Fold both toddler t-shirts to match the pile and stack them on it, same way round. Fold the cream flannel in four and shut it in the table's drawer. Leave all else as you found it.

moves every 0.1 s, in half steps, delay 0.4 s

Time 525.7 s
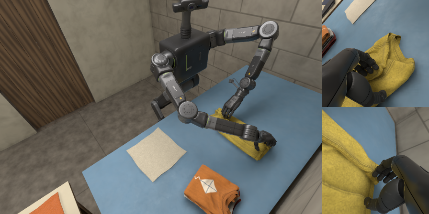C543 R623719393528595485583484553047t515515625i521578625m504577625r488578622l472580609e519662408 L593716455504600503583495555047t515484624i521422625m504422625r487422621l472420609e642606504

R494488504502496508500 L520494513504490492500e509496518
R492484506502496510500 L520492515502490498500
R492478506500496508500 L520486513500492500500
R490478506500496508500 L518482513498492502500
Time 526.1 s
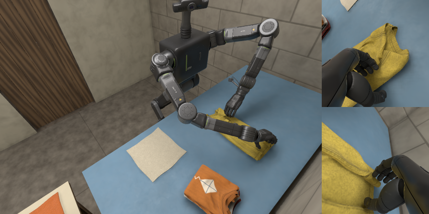C543 R626719395533594490582477552047t515515625i521578625m504577625r488578622l472580609e520663409 L598716458514598511578482560047t515484624i521422625m504422625r487422621l472420609e642604505

R488476504500496508500 L516478511498492500500
R486474504502496508500e500474488 L514476512500492500500
R482474503502496508500 L514474508500492500500
R482472503502496508500 L512474508500492502500
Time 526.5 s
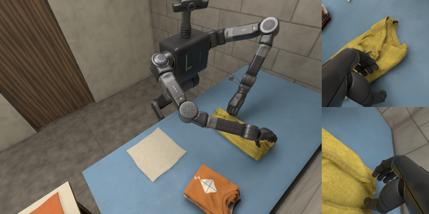C543 R624716396528596491582481554047t515515625i521578625m504577625r488578622l472580609e520660408 L603713461515598513573481565047t515484624i521422625m504422625r487422621l472420609e645603511

R482472503502496508500 L510474508498492502500
R482472503 L508474508498494500500e509492534
R482474501500498504500 L508474506500494500500e507494528
R482476499500498506500 L506476506500494500500
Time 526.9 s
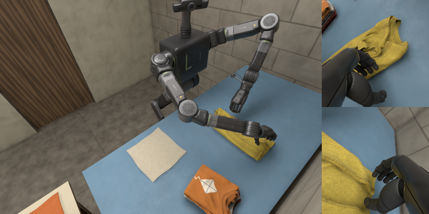C543 R621711397522597493581485556047t515515624i521578625m504577625r488578622l472580609e519655405 L606709463513598513570481569047t515484624i521422625m504422625r487422621l472420609e646600517

R484478496 L504478504
R484484498502498504500 L504482504500496500500
R490488500
hold
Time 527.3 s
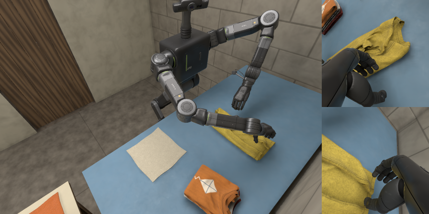C543 R618707397519598494581487558047t515515625i521578625m504577625r488578622l472580609e517652403 L608704464512598513567482572047t515484624i521422625m504422625r487422621l472420609e647598523

hold
hold
R490494500500502502500t500506500i500495500m500495500r500495500l500494500
R480488499502506504500
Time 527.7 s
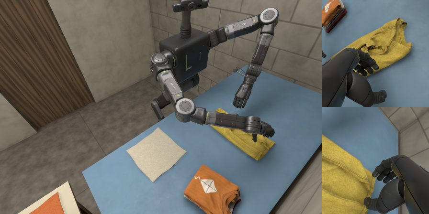C543 R616704397517598495580489558047t515515624i521578625m504577625r488578622l472580609e516651402 L609702464512598513565483574047t515484624i521422625m504422625r487422621l472420609e648597525

R472484497502508504500i500495500m500495500r500494500l500494500
R468482497502510504500t500501500i500499500m500499500r500496500l500497500
R464482497504512506500t500505499i500497499m500498499
R462480499504512506500t500502500i500498500m500498500
R460478499504514506500t500503500
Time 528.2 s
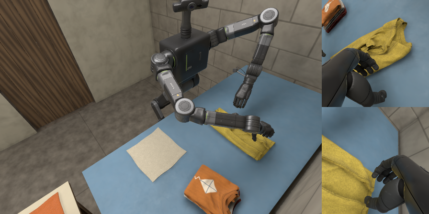C543 R614703396515599496582490556038t515520625i521573625m504573625r488574622l472575609e513650401 L609702464512598513565482574047t515484624i521422625m504422625r487422621l472420609e647597524

R456476497506516506500t500508499i500496500m500497500
R454476499506516508500t500502500i500499500m500499500
R450478500506516510500t500498500
R450480502506518510500m500501500e456474487
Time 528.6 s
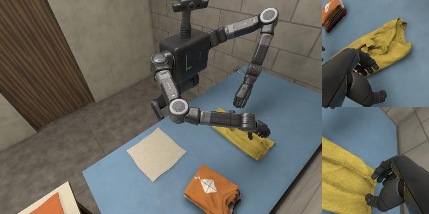C543 R606699396511599497587492548032t515524624i521571625m504570625r488571622l472573609e505647398 L609702464512598513565482574047t515484624i521422625m504422625r487422621l472420609e647597524

R448482502506518508500
R446484504506518508500
R444488504506518510500
R444492506506522508500
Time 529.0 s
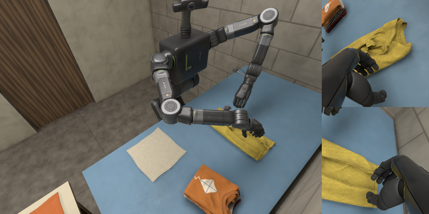C543 R598696396506600500592495539029t515525624i521569625m504569625r488571622l472573609e496643395 L609702464512598513565482574047t515484624i521422625m504422625r487422621l472420609e648597524

R444496508506526504500
R442496510506532502500
R442498510504534500500
R442498512504536498500
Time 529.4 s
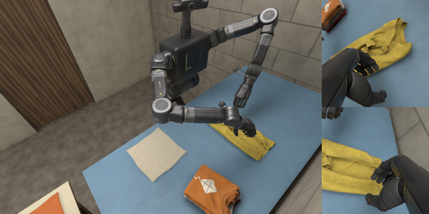C543 R587693396500600503596499526031t515524624i521569625m504570625r488571622l472573609e486640394 L609702464512598513565482574047t515484624i521422625m504422625r487422621l472420609e648597525

R444498514504536496500
R446498516504534498500
R448498516504534498500e442490514
R450498516504532498500
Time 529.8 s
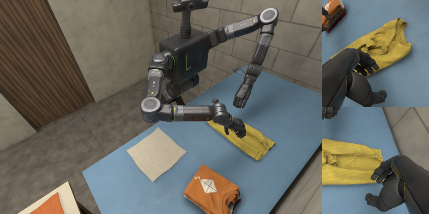C543 R576693398501600506600499505031t515524624i521569625m504570625r488571622l472573609e472638395 L609702464512598513565482574047t515484624i521422625m504422625r487422621l472420609e648598525

R452496515504530498500
R455498517504528498500
R459498517504528498500
R462498515504524498500
